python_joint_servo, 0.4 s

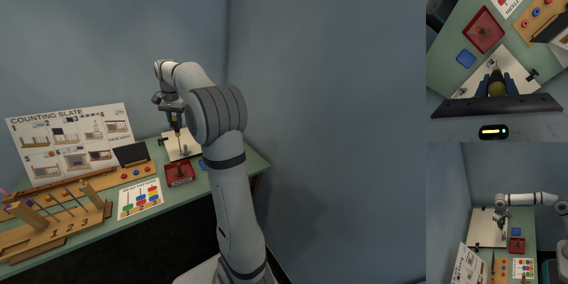R joints -3 18 74 0 88 42, 592 25 205, 0 0 -100, 63 77 0, 32. Torso joints 227. Base. Camera 3 113 515, 74 -34 -58, -42 -91 0
arm.servo_j([-0.050, 0.318, 1.294, -0.004, 1.528, 0.737])
arm.gripper.move(0.032)
torso.move(0.227)
base.move(0.000, 0.000, 0.000)

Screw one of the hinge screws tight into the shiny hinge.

arm.servo_j([-0.046, 0.314, 1.299, 0.007, 1.531, -0.206])
arm.gripper.move(0.000)
